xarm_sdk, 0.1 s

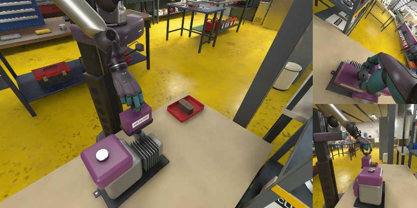R 338 -273 294, 1 1 -100, 87 -49 1, 25, tips 15 24 124, 24 65 125, 6 64 125, -10 43 56, -22 42 51. Base. Camera 589 -616 674, -32 67 -67, 90 44 1
arm.set_servo_cartesian([337.5, -272.6, 294.2, 179.6, -0.9, 60.8])
arm.set_gripper_position(222)
arm.move_thumb(15.0, 24.4, 124.0)
arm.move_index(23.7, 65.3, 125.2)
arm.move_middle(6.0, 63.7, 125.3)
arm.move_ring(-10.5, 42.8, 56.1)
arm.move_little(-22.0, 41.6, 50.8)
base.move(0.0, 0.0, 0.0)

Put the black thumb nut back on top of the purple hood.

arm.set_servo_cartesian([337.3, -272.5, 288.0, 180.1, -0.3, 60.8])
arm.set_gripper_position(94)
arm.move_thumb(17.1, 45.2, 118.1)
arm.move_index(22.0, 53.6, 121.3)
arm.move_middle(5.5, 54.1, 121.3)
arm.move_ring(-10.7, 43.1, 56.1)
arm.move_little(-21.6, 41.6, 50.8)
